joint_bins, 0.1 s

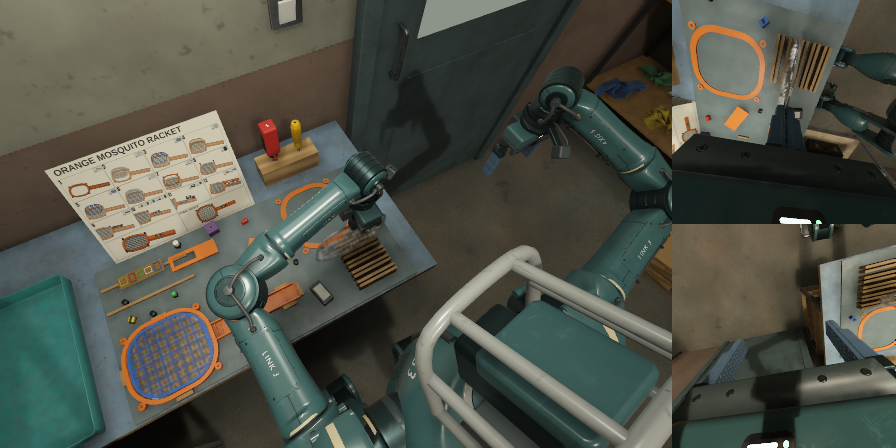R joints 126 74 -99 103 -74 113 -149, 382 -399 325, 0 0 -100, 0 100 0, 110. L joints 96 9 -80 86 -86 101 -12, 440 -29 246, 3 0 -100, -100 0 -3, 1. Torso joints 381. Base. Camera 137 214 989, 38 -25 -89, -48 -87 3

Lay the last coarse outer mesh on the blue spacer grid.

128 128 128 127 128 128 128 255 131 142 125 138 132 126 124 0 127 128 128 128
